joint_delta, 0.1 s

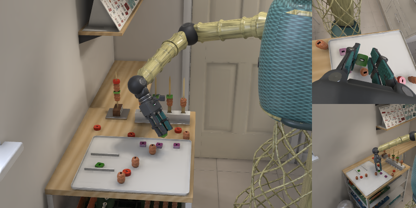R joints 77 19 80 92 116 77 -95, 580 132 130, -58 20 -79, 33 94 0, 33. Torso joints 820. Base. Camera 214 1756 1049, 22 -88 -43, -97 -24 0

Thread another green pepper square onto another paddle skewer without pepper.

R516558516529516478545490 B500500500
